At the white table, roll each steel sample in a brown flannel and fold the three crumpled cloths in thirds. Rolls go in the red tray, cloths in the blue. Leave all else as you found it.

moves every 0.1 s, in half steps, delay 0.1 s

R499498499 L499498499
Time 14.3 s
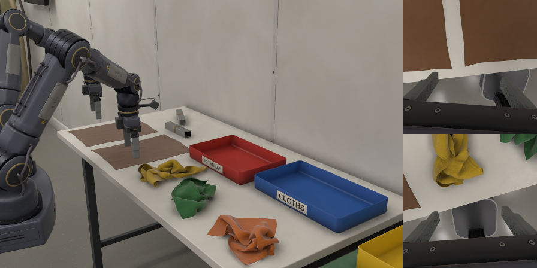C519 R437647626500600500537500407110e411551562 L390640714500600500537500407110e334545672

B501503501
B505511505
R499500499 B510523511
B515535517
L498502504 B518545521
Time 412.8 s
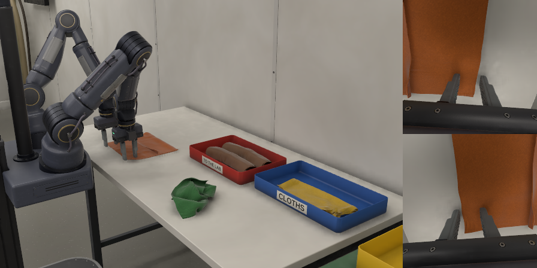C519 R425678689502600502583497556034e443563638 L399678728502600502417503445034e362553747

hold
hold
R499500499500500500496 L499500499500500500496
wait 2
R499502499
hold
L497502500
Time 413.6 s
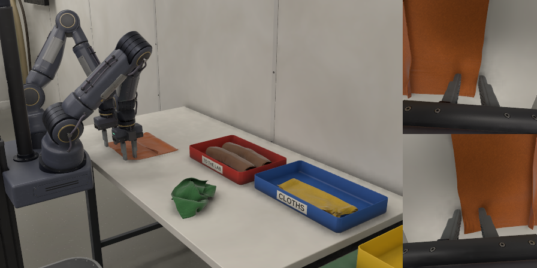C519 R425678689502600502583497556030e443563638 L399678728502600502417503445030e362553746

R499502499500500500495 L499502501500500500495
R501502499 L500502500
R503502500500500500496 L501502501500500500496
R504502502 L503502503
R504502502499502501496 L503502503500500500496
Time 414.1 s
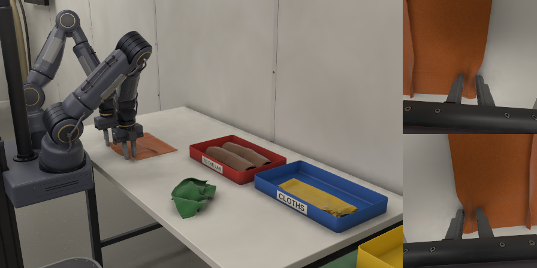C519 R425678690503600502583497556021e443563638 L400678729502600502417503445021e362553747

R504502502 L503502503
R503502503500500500495 L503502503500500500495
R503502503 L503502503
R503502503500500500497 L503502503499500501497
R506502503 L506502503
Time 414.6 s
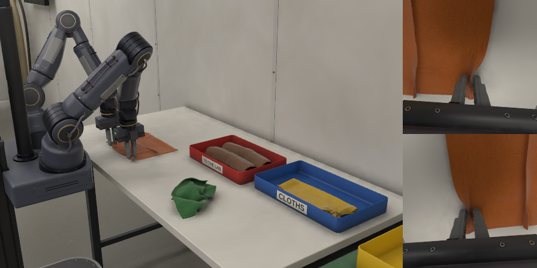C519 R426678690502600502583497555008e443563638 L401678729503600502417503445008e362553747

R507502504500500500497 L507502504500500500497
R507502504 L507502504
R506502503500500500497
L501502501
L500502500500500500497
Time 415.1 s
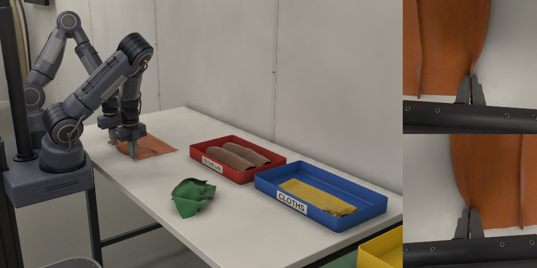C519 R428678691502600502583497555002e444564638 L402678730502600501417503445002e363554748

R499502499500500500504
hold
L499502499500500500504
hold
hold
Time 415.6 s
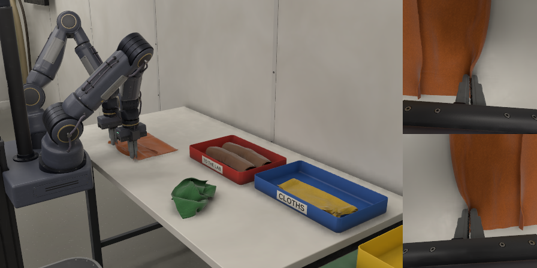C519 R428678691502600502583497555002e444564638 L402678730502600501417503445002e363554748

hold
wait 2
R500488500 L500488500
R500474500499500501500 L500474500499500501500
R501464501497500503500 L501464501498500504500
R503464503498500504500e499496479 L503464503498500504500
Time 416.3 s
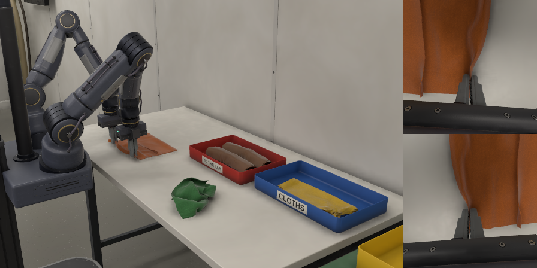C519 R428676691502600501583498555002e443563637 L403676731502600501417502445002e360553748

R508464506496500507500e505500479 L508464506496500507500
R513462507493500510500e506504486 L513462507493500510500
R518462513491500511500 L517462512491500511500
R519466515493500513500 L521466513491500511500
R519472515494500511500 L521472513493500513500
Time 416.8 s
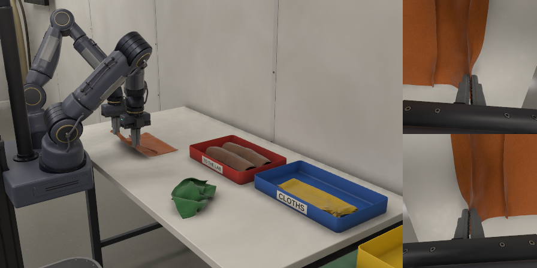C519 R431666694495600496583506555002e444562632 L405666733495600496417494445002e355552751

R521476513494500511500 L521478513494500511500
R521480513491500511500 L521480513493500510500
R521486513491500511500 L519484515491500511500
R521488516493500510500 L521488516493500513500
R522492515493500510500 L522492515494500511500
